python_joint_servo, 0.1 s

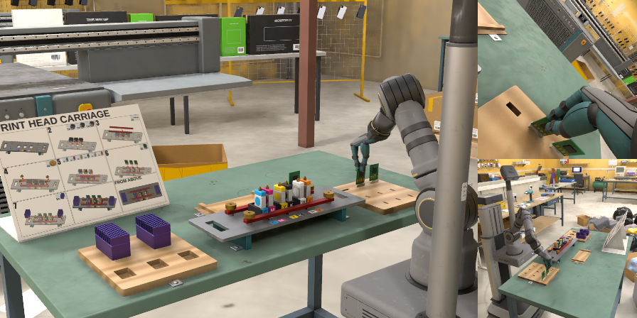R joints -1 32 -46 89 60 50 -69, 532 -225 895, 0 0 -100, 100 1 0, 0, tips 12 32 105, 20 42 105, 5 43 105. Torso joints 431. Base. Camera -693 1029 1390, 80 -54 -26, -56 -83 -1
arm.servo_j([-0.016, 0.554, -0.795, 1.550, 1.051, 0.869, -1.200])
arm.gripper.move(0.000)
arm.move_thumb(0.012, 0.032, 0.105)
arm.move_index(0.020, 0.042, 0.105)
arm.move_middle(0.005, 0.043, 0.105)
torso.move(0.431)
base.move(0.000, 0.000, 0.000)

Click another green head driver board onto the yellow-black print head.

arm.servo_j([-0.056, 0.506, -0.822, 1.562, 1.001, 0.882, -1.157])
arm.move_thumb(0.014, 0.048, 0.099)
arm.move_index(0.018, 0.037, 0.103)
arm.move_middle(0.005, 0.038, 0.104)
